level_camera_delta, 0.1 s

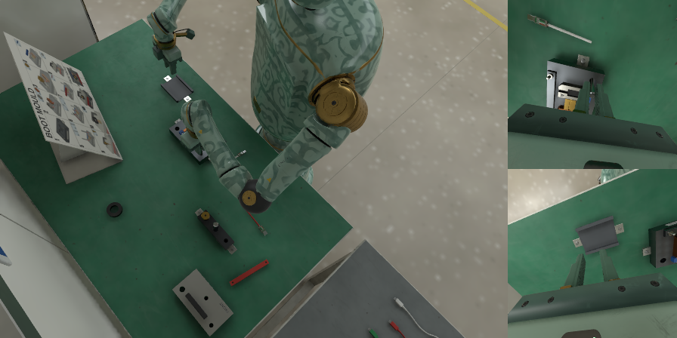R -193 1049 869, 1 100 1, 60 0 -80, 28. L -71 1092 571, 1 100 0, -72 1 -69, 11. Base. Camera 1162, 9 90 42, 99 -10 0

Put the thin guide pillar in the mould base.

R500500500 L500501500500500500521 B500500500
